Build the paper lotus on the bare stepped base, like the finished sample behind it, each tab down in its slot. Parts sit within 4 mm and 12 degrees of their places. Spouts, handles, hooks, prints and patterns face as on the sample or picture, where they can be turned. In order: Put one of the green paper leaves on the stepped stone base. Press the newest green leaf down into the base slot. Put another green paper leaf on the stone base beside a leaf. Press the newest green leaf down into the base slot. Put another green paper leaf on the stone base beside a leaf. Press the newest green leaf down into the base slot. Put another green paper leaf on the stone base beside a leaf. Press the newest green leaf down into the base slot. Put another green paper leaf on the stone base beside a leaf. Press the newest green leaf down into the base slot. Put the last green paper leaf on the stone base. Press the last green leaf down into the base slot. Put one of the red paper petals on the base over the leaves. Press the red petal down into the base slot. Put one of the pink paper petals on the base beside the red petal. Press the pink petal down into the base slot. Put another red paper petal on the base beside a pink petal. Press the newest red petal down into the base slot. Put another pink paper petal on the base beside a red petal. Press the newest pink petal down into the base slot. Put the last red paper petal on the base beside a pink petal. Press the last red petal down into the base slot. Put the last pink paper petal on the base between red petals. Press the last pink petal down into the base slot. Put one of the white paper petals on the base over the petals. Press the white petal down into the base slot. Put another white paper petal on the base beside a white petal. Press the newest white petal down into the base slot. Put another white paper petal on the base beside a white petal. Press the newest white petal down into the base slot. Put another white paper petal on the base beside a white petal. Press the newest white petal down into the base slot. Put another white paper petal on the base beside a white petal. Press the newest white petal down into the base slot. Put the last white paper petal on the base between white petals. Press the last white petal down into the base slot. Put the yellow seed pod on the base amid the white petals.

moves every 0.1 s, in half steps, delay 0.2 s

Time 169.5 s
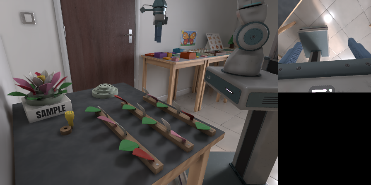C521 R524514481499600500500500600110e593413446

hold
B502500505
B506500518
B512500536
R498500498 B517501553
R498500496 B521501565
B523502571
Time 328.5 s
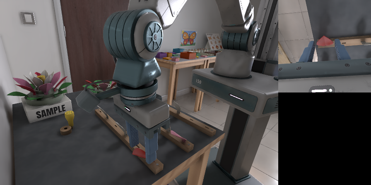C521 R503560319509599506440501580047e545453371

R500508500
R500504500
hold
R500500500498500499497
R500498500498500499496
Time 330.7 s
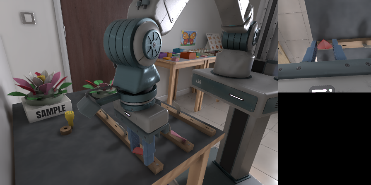C521 R503561319509600505440501580036e544453371

R477426566500530500496
R470446591499542502509
R464470608499550502497
R461488616499554502509
R460496619499554502509
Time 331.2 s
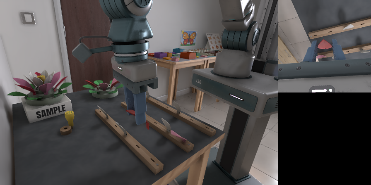C521 R498544332508600503458501591034e548440381

R460500619501554503500
R460500619501556503500
R460500619501556503500
R460500619501554503500
R460500619501554503500
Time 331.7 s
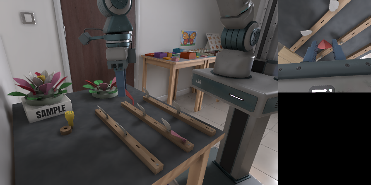C521 R487542362507600498506501600034e547433394

R460500619501556503500
R460500619501556503500
R460500619501554503500
R460500619501554503500
R460500619503554503500
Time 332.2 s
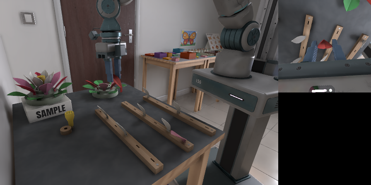C521 R476542397503600496558501582034e543432407

R460500619504554501500
R460500619504554501500
R460502619502556501500
R462508614501554503500
R465520604504548501500
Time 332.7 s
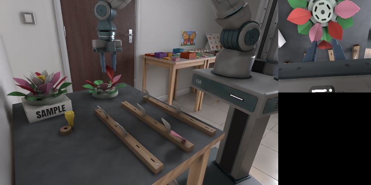C521 R466542424501600497587501549034e537435414

R472534585504538501500
R481546559502526501500
R491546533499516502500
R495536513
R499524502
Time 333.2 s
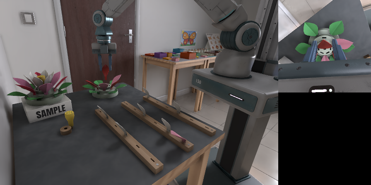C521 R458549449499600499599501512034e528445422

R500512500
hold
hold
hold
R501502498499500497500
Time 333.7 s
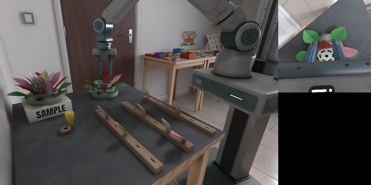C521 R457554451498600498600502509034e525448423

R503506499497500497500
R500508500
R500508500498500499500
R500508500
R500506500
R500504500
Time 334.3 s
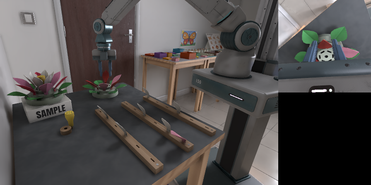C521 R457556450500600497600500509034e524449424

R501504498500500500513
hold
hold
hold
R499496502
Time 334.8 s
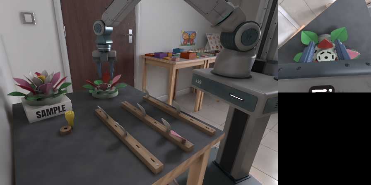C521 R457557450500600497600500509047e524450424

R499486502
R497474501
R492466506498500499500
R483464513494500500500
R471476522490500499500
R465488526488500498500
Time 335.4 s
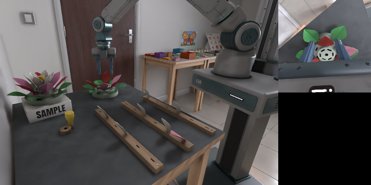C521 R456552451500600496600500509047e525448424

R470502519490500499500
R481504512494500500500
hold
hold
R500500500
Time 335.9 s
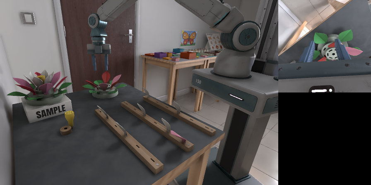C521 R449549456501599488600500509047e522454432

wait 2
R502502501
R504506501498502499500
R502510501
R501512498
R500512494
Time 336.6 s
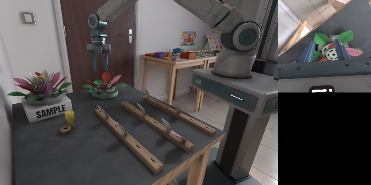C521 R449550456501599488600500509047e521454432

R498512493
hold
R499506496
hold
R499502496
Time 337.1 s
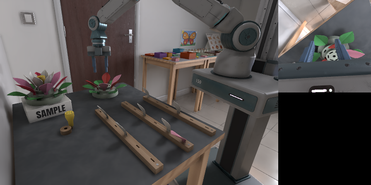C521 R449552456502599488600500509047e521455433

R499494496
R499484496
R503474491500496500500
R510470482500490500500
R527480461500480500500
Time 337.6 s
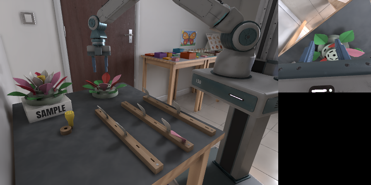C521 R449551455502599487600500509047e521455432

R539492439500470500500
R551498416500458500500
R560498403500450500500
R567498394500446500500
R567498394500446500500
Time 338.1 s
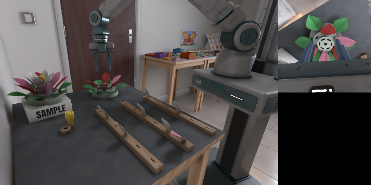C521 R457547443504599488595500530047e527446426

R567500394500446500500
R567500394500446500500
R565498394500446500500
R565498394501446498500
R565500394501448498500
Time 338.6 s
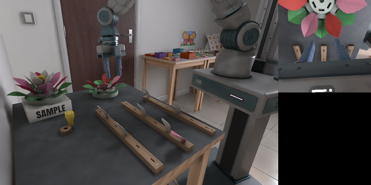C521 R475547416508599492570501571047e538434415

R565500394500448500500
R565500394500446500500
R565498394500446500500
R565500394498446499500
R565500396498446499500
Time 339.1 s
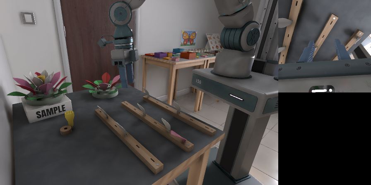C521 R492547388510599497529500596047e548429405

R565500396500446500500
R565500394500446500500
R565500394500446500500
R562500397500448500500
R558506404500452500500
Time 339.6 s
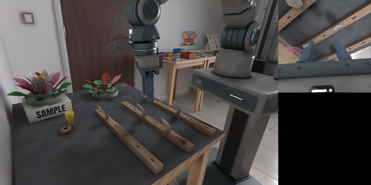C521 R511547358510599503475500597047e556428393

R551514416498458499500
R537526439498470499500
R523536464500480500500
R511536481
R505528493
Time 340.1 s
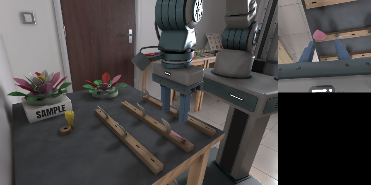C521 R523550338509599506443500582047e558431384

R500518500
R499508502
hold
hold
hold
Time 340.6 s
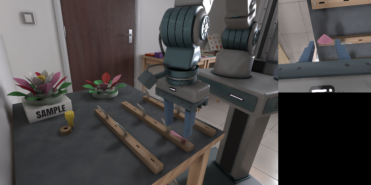C521 R525556336508599507440500580047e556434380

hold
R501506503498500499500
R502514505
R502522505
R501524503
R502524501
R502520501
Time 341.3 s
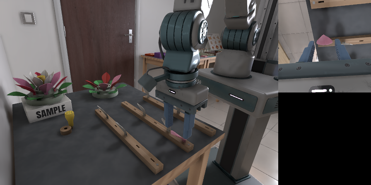C521 R525558336509599506440501580047e555435380

R500514500
R500508500
hold
hold
R500500500498498499497
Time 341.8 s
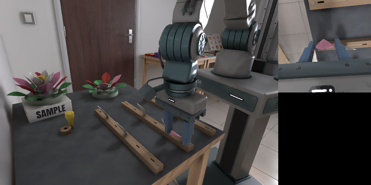C521 R525563336509599506440501580047e553438378

R500500500498498499496
R499500502500500500500
R500500500500500500497
R500500500500500500500
hold
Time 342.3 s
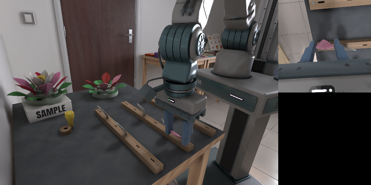C521 R525563336509599505440501580043e553438379

hold
hold
R500500500500500500497
R500500500500500500496
R500500500500500500509
R500500500500500500497
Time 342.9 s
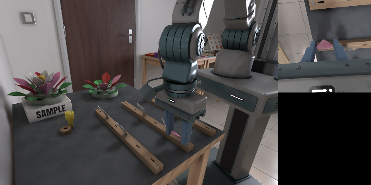C521 R525563336509599505440501580039e553438379

hold
R500500500500500500509
hold
hold
hold
R499498502500500500497
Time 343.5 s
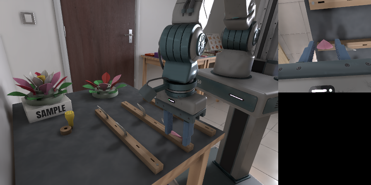C521 R525563336509599505440501580047e553438378

R499498502500500500496
hold
R502500501500500500497
hold
hold
hold
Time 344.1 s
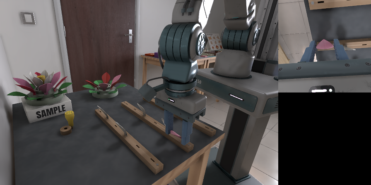C521 R525563336509599505440501580042e553437379

hold
R500502500500500500497
R500502500500500500496
R500500500500500500509
R500500500500500500497
hold
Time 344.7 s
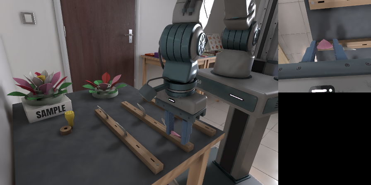C521 R525563336509599505440501580038e553437378

hold
R500500500500500500496
R500500500500500500509
R500500500500500500497
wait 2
R500500500500500500496
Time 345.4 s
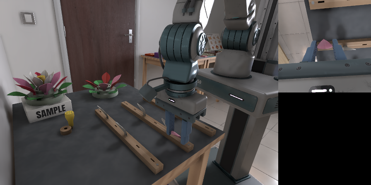C521 R525563336509599506440501580036e553438378

R500500500500500500509
R500500500500500500497
R500500500500500500496
R500500500500500500509
R500500500500500500514
hold
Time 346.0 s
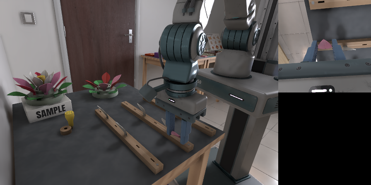C521 R525563336509599506440501580033e553438378

hold
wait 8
R500500500500500500497
R500500500500500500496
hold
R499500502500500500497
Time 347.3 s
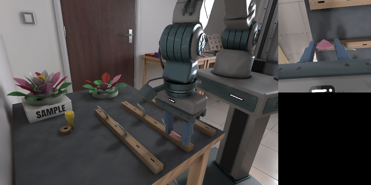C521 R525563336509599506440501580043e553438378

hold
hold
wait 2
R500500500500500500497
R500500500500500500496
hold
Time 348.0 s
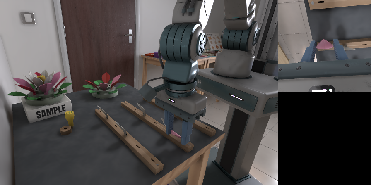C521 R525563336509599506440501580041e553438378

hold
hold
R500496500
R500488500
R499468502
R495448507500502500500
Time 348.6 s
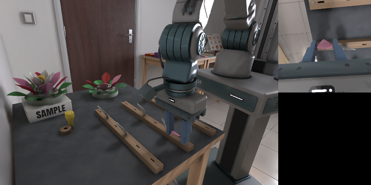C521 R525562336509599506440501580037e553437378

R485428518499506502500
R473420533499510502500
R460426554498516499500
R446442570498522499500
R436466584499524502500
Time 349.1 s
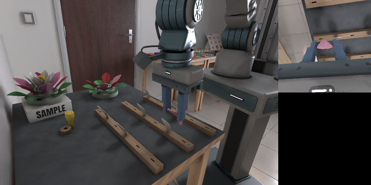C521 R522547341508600505444501583037e558430386

R432484589499526502500
R429494592499526502500
R427498591499526502500
R430500590501528504500
R432500590501528504500
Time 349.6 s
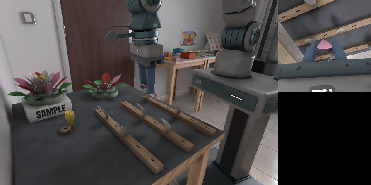C521 R504540363508600501464501593037e556425398

R429500592499526502500
R429502594499526502500
R429502592501526503500
R432500590501526504500
R432500590501528504500
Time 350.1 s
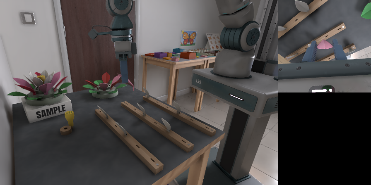C521 R486540387505600499487501599037e549427407

R429500592501528504500
R429500592501526503500
R429500592499526502500
R429500592499526502500
R431502592501526503500
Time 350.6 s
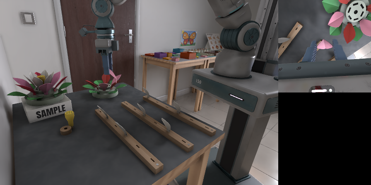C521 R467540410503600499512501599037e540433414

R432508589501526504500
R434518585501526504500
R443530577501522503500
R453542562501518503500
R469546540501512503500
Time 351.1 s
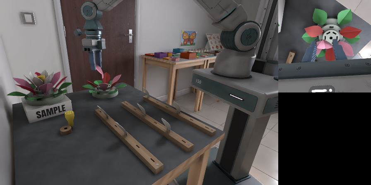C521 R450542433500600498534501594037e528444423

R481544523501508503500
R492534510
R499524504
R502514501
hold
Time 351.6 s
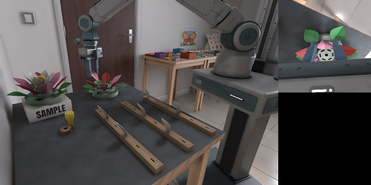C521 R443553441499600499542501591037e521454428

hold
hold
R499502497499500496500
R499506496498500493500
R501510498
R502508501
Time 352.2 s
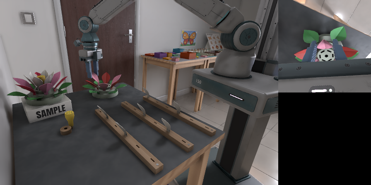C521 R443554441501600499542501591037e520456428

R500508500
R498508499
hold
R502502501500500500510
hold
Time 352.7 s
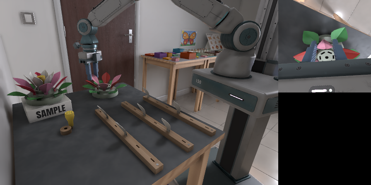C521 R443556441502600498542501591037e519458428

hold
hold
R500498500
R500486500
R498474499
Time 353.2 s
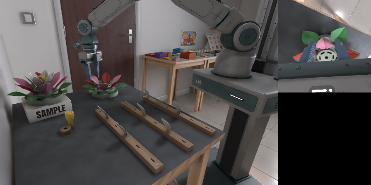C521 R444557441502600498542501591047e519458428

R489464494499500497500
R479466488498500493500
R467476484497500490500
R462490482496500488500
R469500485495500490500
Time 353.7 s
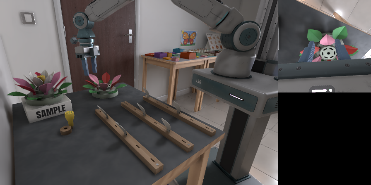C521 R441550439505600497542500591047e519458428

R480504491
R491502495499500497500
hold
hold
hold
